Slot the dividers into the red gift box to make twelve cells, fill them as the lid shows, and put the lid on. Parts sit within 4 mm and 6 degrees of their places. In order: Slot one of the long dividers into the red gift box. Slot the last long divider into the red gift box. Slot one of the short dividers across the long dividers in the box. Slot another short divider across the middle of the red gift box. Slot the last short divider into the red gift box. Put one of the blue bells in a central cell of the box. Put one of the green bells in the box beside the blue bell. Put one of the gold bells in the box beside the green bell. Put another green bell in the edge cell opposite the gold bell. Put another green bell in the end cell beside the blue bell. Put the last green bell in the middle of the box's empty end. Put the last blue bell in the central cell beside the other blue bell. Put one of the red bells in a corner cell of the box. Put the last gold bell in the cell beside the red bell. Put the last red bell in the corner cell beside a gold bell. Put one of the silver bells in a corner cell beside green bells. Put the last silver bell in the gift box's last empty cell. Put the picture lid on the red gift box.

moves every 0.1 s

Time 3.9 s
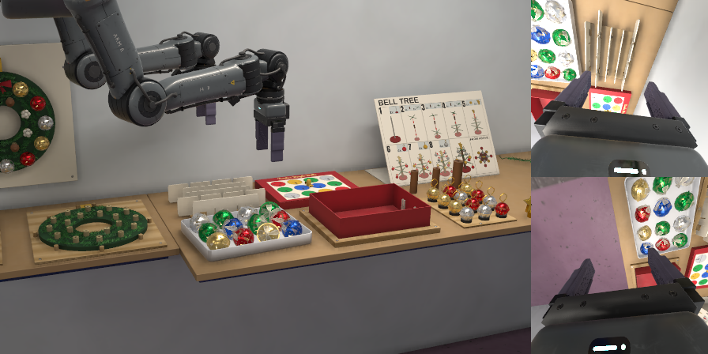C519 R504635683500600500466500594094e436588623 L457640786500600500466500594094e385592731

R500500500500500500460
R495503495500496500460 L493502494
R487507488500489500460 L483505483
R479511481500484500500 L473509472
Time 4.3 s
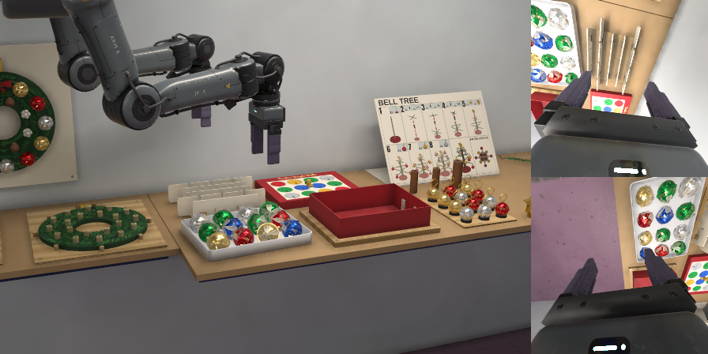C519 R500637680500600500456500590076e433589621 L452641781500600500466500594094e381592728

R478512479500483500460 L467510467
R479512479500483500460 L464510464
R479511480500482500469 L463511463
R478511480500482500500 L462511463
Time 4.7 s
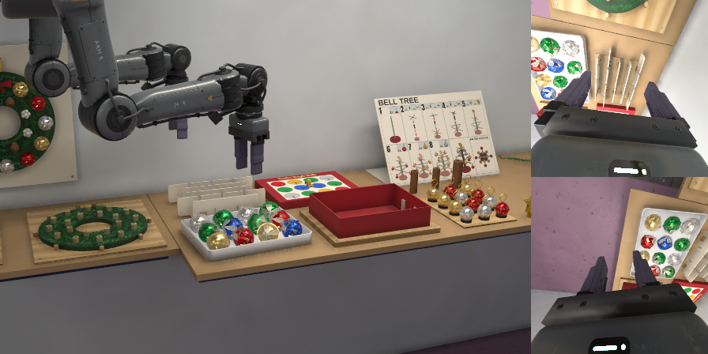C519 R491642671500600500433500574039e423592614 L436646765500600500466500594094e364593716

R478512479500482500500 L463511464
R478512479500482500500 L463511463
R478512480500482500500 L463511463
R479511480499482501500 L463511463
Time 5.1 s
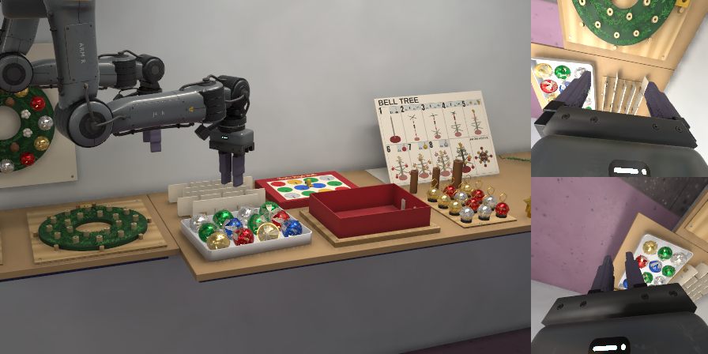C519 R481647661500600500415500553023e412594606 L420650748500600500466500594094e344588704

R479511480499482501500 L464511463
R479511480500482500500 L464511464
R478512479500483500500 L463511464
R478512479500483500500 L463510463
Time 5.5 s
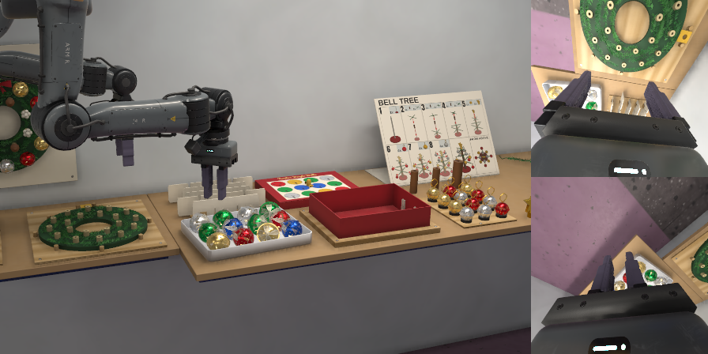C519 R471652652500600500404500528023e403593599 L404655732500600500466500594094e326578698

R478512480500482500500 L464510464
R478512480500482500500 L469509469
R479511480500482500500 L477507477
R479511480500482500500 L487504486
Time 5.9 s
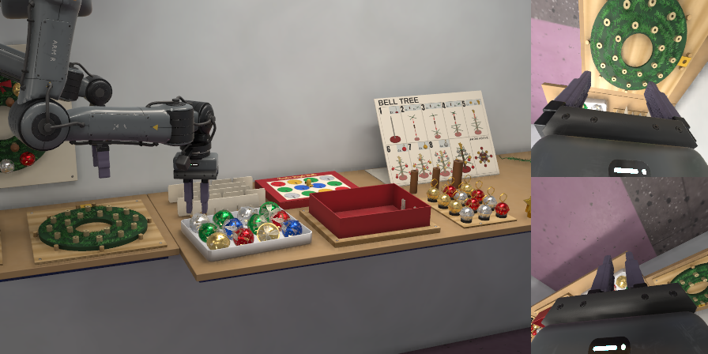C519 R462657643500600500400500500023e395591589 L392659719500600500466500594094e312568700

R479511480500482500500
R479511479500482500500
R479511480500483500500
R478512480500483501500 L500500500
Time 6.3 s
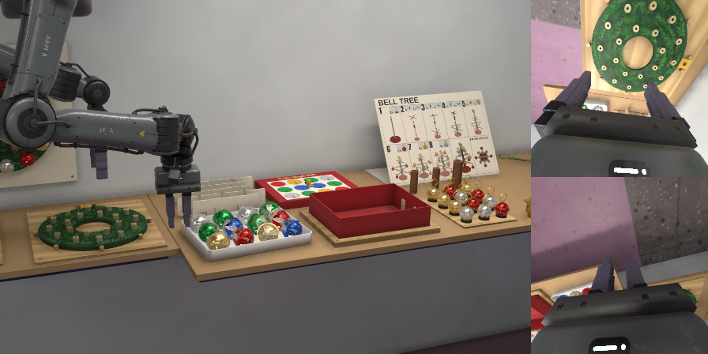C519 R452662634500600500404500473023e392587577 L391659719500600500466500594094e311567701

R478512479500482501500
R480510481501483500500
R483509483500486500500
R489506489500491500500
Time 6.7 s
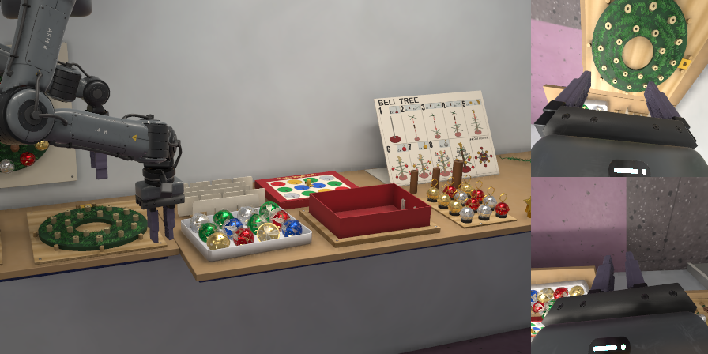C519 R444667626500600499413500452023e395581562 L391659719500600500466500594094e311567700

hold
R499501500
hold
hold
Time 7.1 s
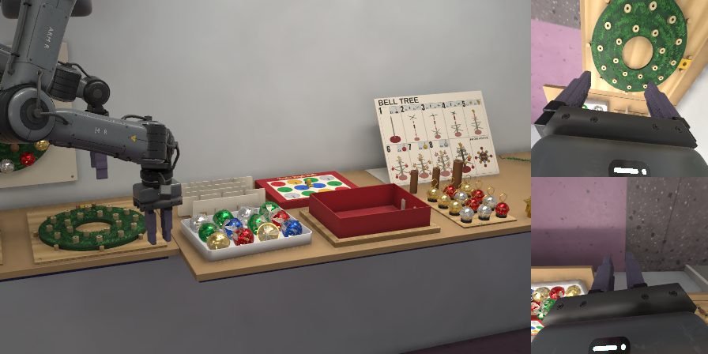C519 R444667625500600500413500450023e396580560 L391659719500600500466500594094e311567701

B501500502
B503499507
B506498515
B510497523
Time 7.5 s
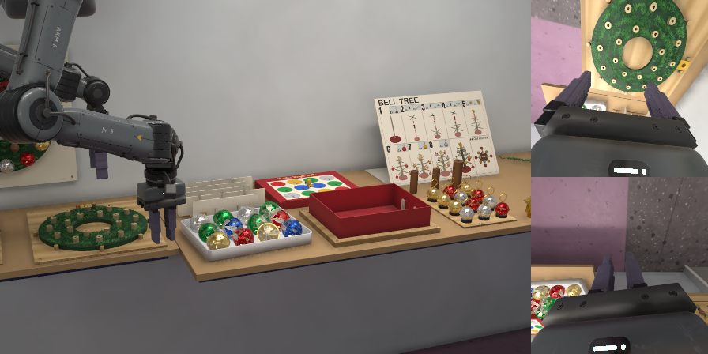C519 R446667627500600500415500448023e400580560 L391659719500600500463500593094e312567699

B513496530
B516495536
B519494543
B521493549
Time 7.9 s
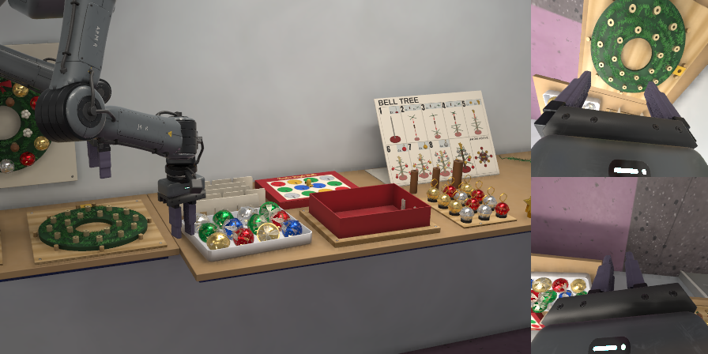C519 R458667636500600500422500438023e417580563 L392659720500600500452500588094e315567691

B524493555
B526493560
B528492565
B530491570
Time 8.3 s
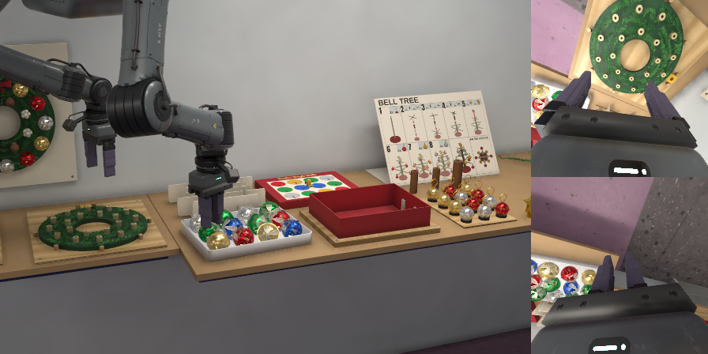C519 R472667652500600500435500424023e446580572 L392659722500600500436500577094e321567680

B532491573
B534491576
B535491579
B535491581
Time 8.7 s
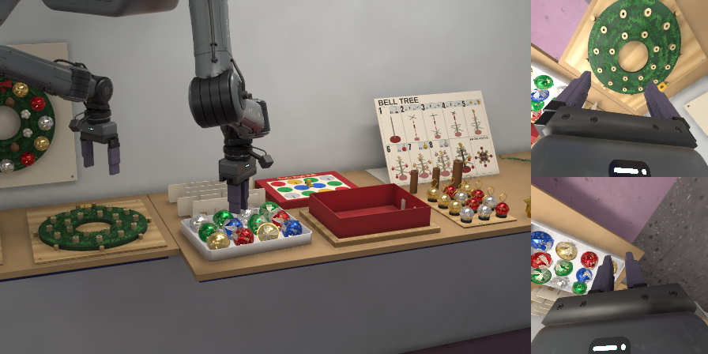C519 R487667676500600500455500411023e479580592 L392659725500600500420500560094e333567667

B535491582
B536491582
B536490582
B535490581
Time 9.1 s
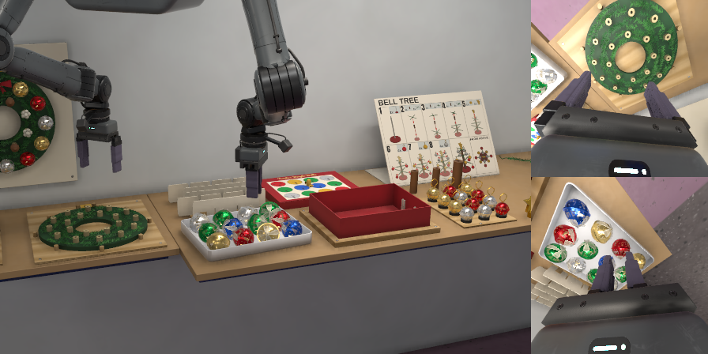C519 R495667704500600500479500402023e509580620 L391659727500600500407500538094e348567656

B535491579
B534491577
B533491575
B531492572
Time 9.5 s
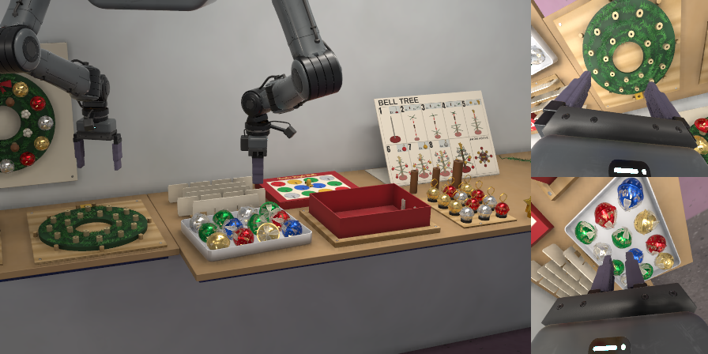C519 R496667731500600500502500400023e529580654 L389659729500600500401500515094e365567651

B529492568
B527492563
B525493557
B522494551
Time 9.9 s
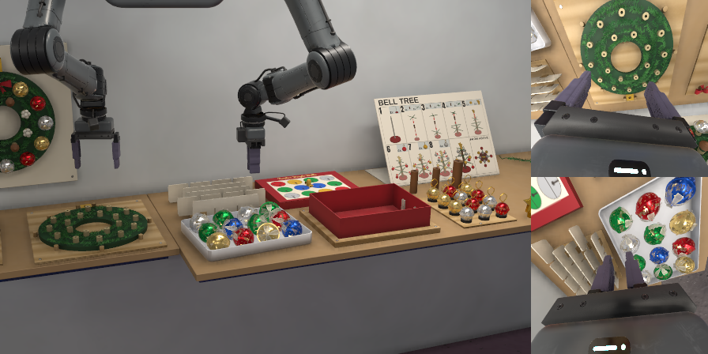C519 R492667752500600500521500402023e539580684 L387659731500600500400500496094e379567649

B520494545
B517495539
B514496533
B511496526
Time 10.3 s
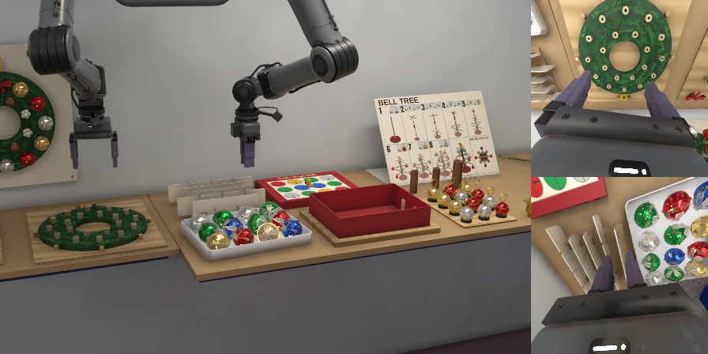C519 R488667765500600500532500405023e543580704 L386659731500600500401500484094e388567649

B508497518
B505498511
hold
hold
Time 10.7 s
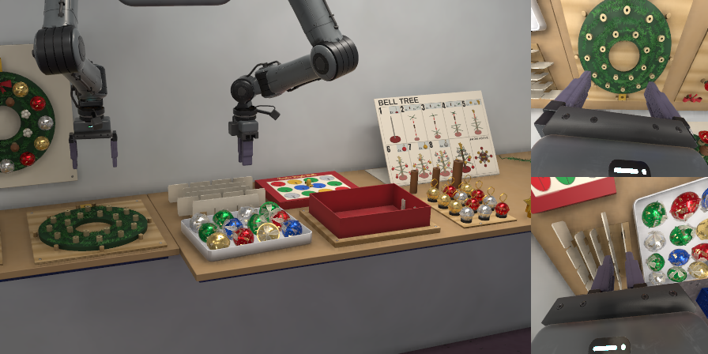C519 R487667768500600500535500406023e544580710 L386659732500600500402500482094e391567649

hold
R500503500 L500503500
R500509500e500509500 L500509500e500509500
R500514500e499516498 L500514500e499515499
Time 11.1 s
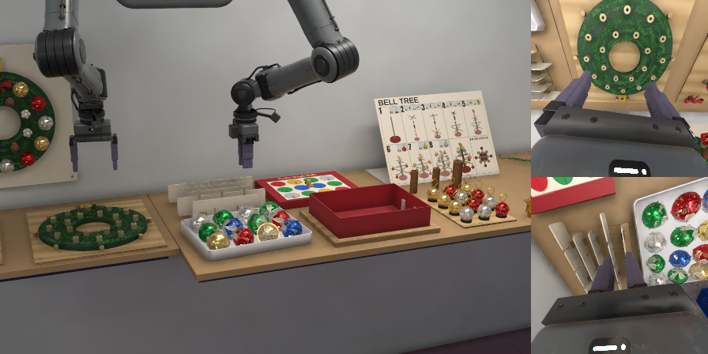C519 R487670768500600500535500406023e544582710 L386662732500600500402500482094e391568650

R499513500e498516498 L500513500e498515499
R500507500e499508500 L500507500e500508500
Le500502500
hold
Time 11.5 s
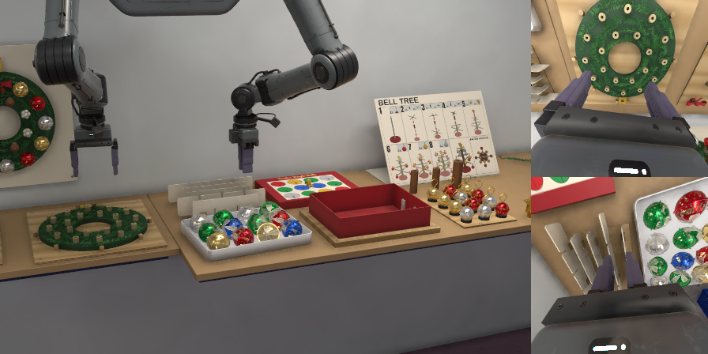C519 R487673768500600500535500406023e544586710 L386664731500600500402500482094e391573649

hold
hold
hold
R499500500e505500508
Re513499520
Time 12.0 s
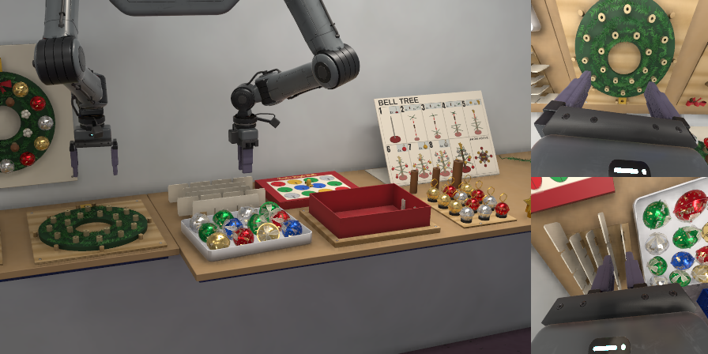C519 R486673767500600500535500406023e545586711 L386664731500600500402500482094e391573649

Re517498528
Re517496531
R500500500e516495533
Re515494535
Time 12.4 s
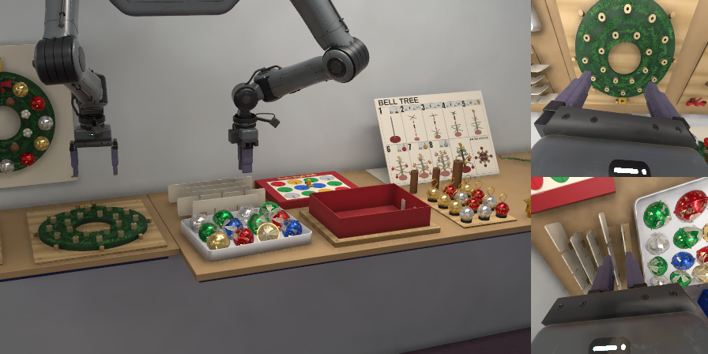C519 R486673768500600500535500406023e552584725 L386664731500600500402500482094e391573649

Re514492535
Re511491535
Re509491535
Re508490535
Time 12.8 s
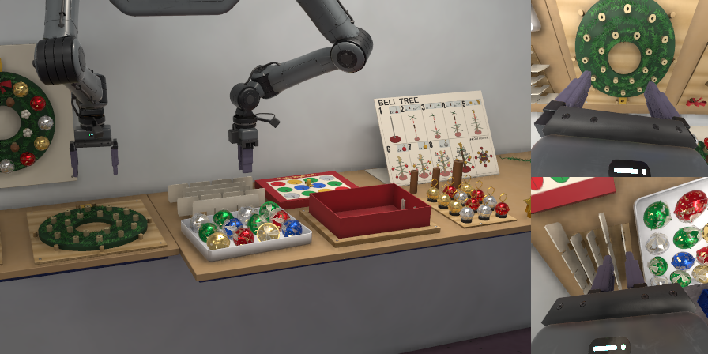C519 R487673768500600500535500406023e557580741 L386664731500600500402500482094e391573649

Re506490534
Re503489533
Re501489533
Re500489532
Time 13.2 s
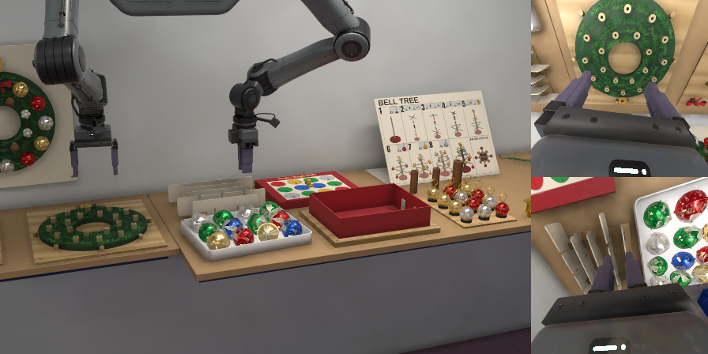C519 R487673768500600500535500406023e559575756 L386664731500600500402500482094e391573649

Re498489531
Re496488530
Re495488530
Re493488530
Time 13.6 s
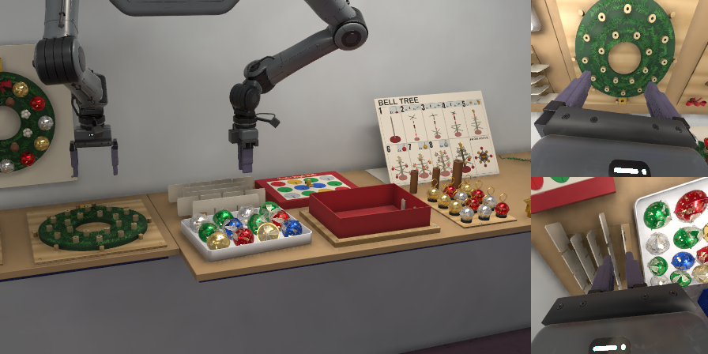C519 R487673768500600500535500406023e557570769 L386664731500600500402500482094e391573649

Re491487529
Re489487529
Re487487529
Re485487529
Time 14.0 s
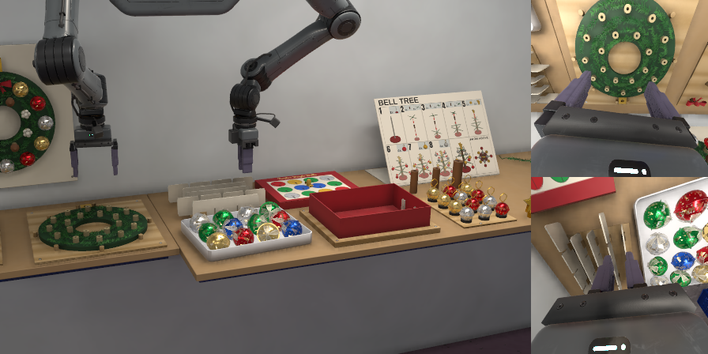C519 R486673768500600500535500406023e553564782 L386664731500600500402500482094e391573649

Re484486528
R501500500e488491518
Re495496507
hold
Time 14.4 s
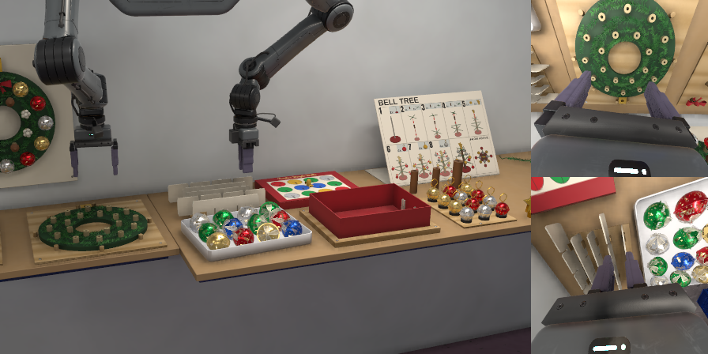C519 R487673768500600500535500406023e548560790 L386664731500600500402500482094e391573649

hold
hold
R485502501
R471505502
R463513502
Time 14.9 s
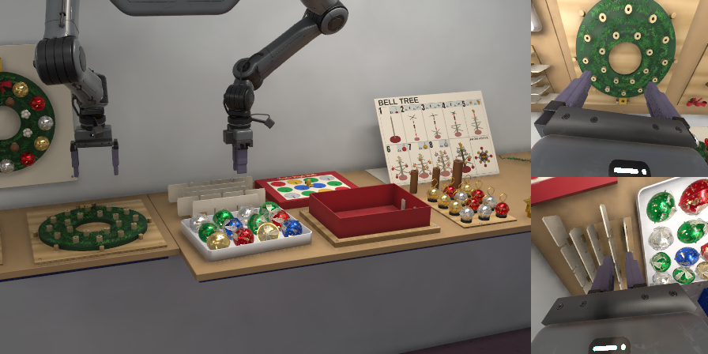C519 R480674768500600500535500406023e543563791 L386664731500600500402500482094e391573649

R466523502
R476532501e468520499
R486537501e474517496
R494536501
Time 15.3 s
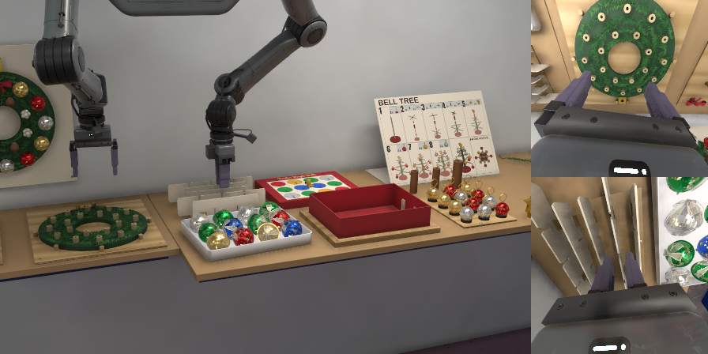C519 R469687769500600500535500406023e529572790 L386664732500600500402500482094e390573649

R499529500
R500516500
hold
hold
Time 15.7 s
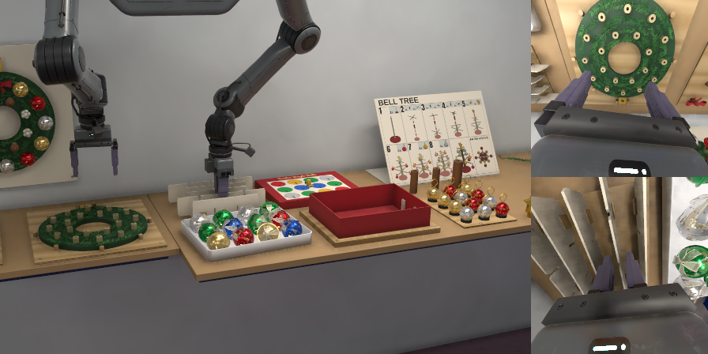C519 R469695769500600500535500406023e525576788 L386664731500600500402500482094e391573649

R501500500500500500476
hold
hold
hold
hold
